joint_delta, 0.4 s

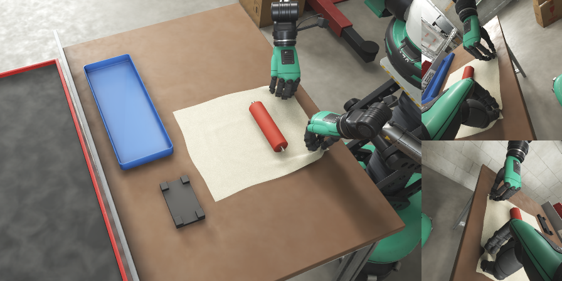R joints 69 64 -57 129 88 -63 -13, 414 -101 15, 1 1 -100, 31 95 1, 19, tips 15 18 124, 21 51 126, 4 51 126, -12 47 122, -28 49 109. L joints 74 63 -62 129 86 -62 -10, 414 87 15, 1 -1 -100, -32 95 -1, 0, tips 15 -37 125, 21 -52 126, 4 -49 126, -12 -47 122, -27 -49 109. Torso joints 166. Base. Camera 943 646 948, -23 -57 -79, -93 37 0

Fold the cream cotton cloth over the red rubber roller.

R496501498497501504496481t501524496i499491497m501494498r500501500l500500500 L496501497497499503497500t502482494i499510496m501507498r500500500l500499500 B500500500
